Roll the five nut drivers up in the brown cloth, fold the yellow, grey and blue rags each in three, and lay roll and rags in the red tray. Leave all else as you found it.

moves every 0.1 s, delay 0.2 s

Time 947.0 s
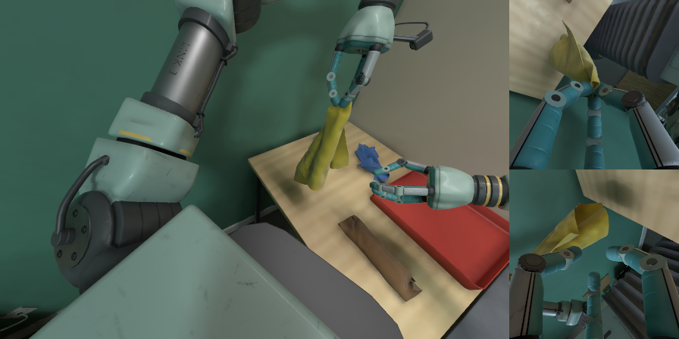C551 R578590313424548544475542413036t500474646i522513647m478513647e628579219 L548548339483591462513464408001t500507648i508495648m493497648e490504341

R493494508501492500500 L497502496500513500500
R495495504500495500500
hold
hold
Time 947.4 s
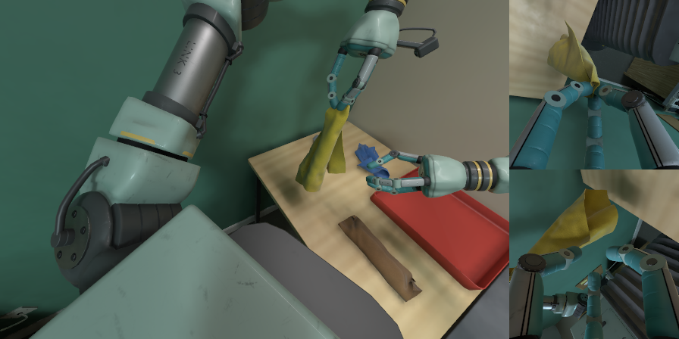C551 R576587316419547535487544411036t500474646i522513647m478513647e626577227 L547549338476591466495464407001t500507648i508495648m493497648e493503338

hold
R495499501
R490500502
R485501504
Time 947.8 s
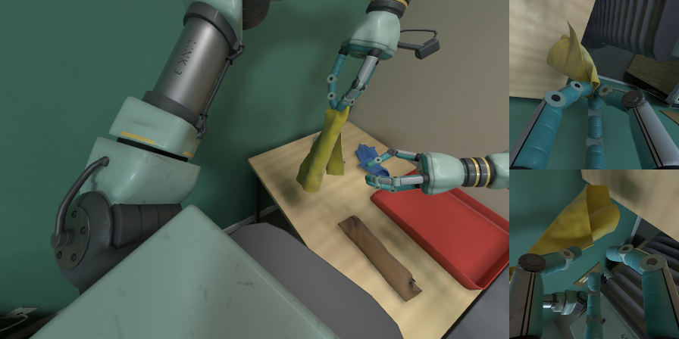C551 R575587317418547534488544411036t500474646i522513647m478513647e626576229 L547549337475591467492464407001t500507648i508495648m493497648e493503338

R482502505
R480502505501500500500
R479502505
R482502505
